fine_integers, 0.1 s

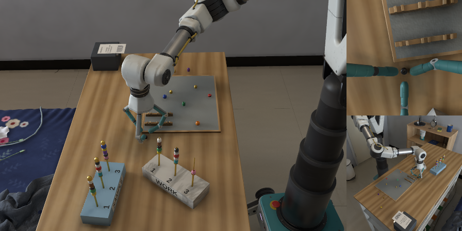R 595 -108 800, 0 0 -100, -71 71 1, 24, tips 0 -18 168, 16 9 168, -15 9 168. Base. Camera 552 836 1729, -4 -75 -66, -100 9 -4
59506,-10806,79951,12015,-28995,-77,2375,0,-1845,16755,1597,896,16758,-1542,941,16780,0,0,0

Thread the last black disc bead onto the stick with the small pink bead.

59513,-10773,79422,12021,-28995,-76,2157,0,-1692,16655,1397,796,16658,-1342,791,16680,-2,1,0
